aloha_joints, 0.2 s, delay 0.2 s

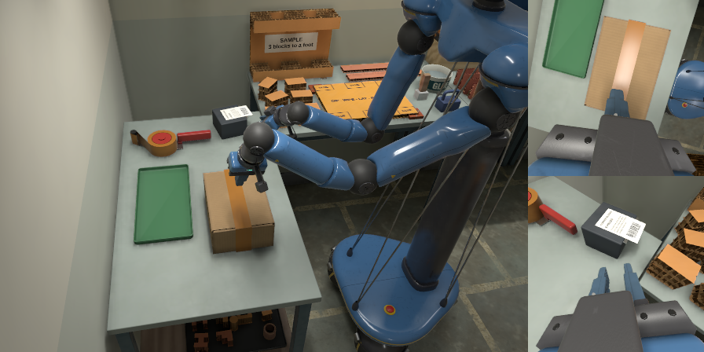R joints -4 7 111 -45 -87 33, 553 -344 110, 43 -68 -59, -71 -66 25, 28. L joints -3 52 73 24 -112 -73, 704 100 231, 16 -38 -91, -99 -7 -14, 0. Torso joints 635. Base. Camera 838 1000 1048, -17 -73 -66, -98 20 3
[-0.054, 0.906, 1.274, 0.410, -1.956, -1.276, 0.00, -0.065, 0.126, 1.943, -0.792, -1.520, 0.569, 0.30, 0.635, 0.000, 0.000, 0.000]

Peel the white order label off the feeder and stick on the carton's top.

[-0.054, 0.906, 1.273, 0.411, -1.956, -1.276, 0.00, -0.081, 0.148, 1.799, -0.991, -1.484, 0.442, 0.30, 0.635, 0.000, 0.000, 0.000]
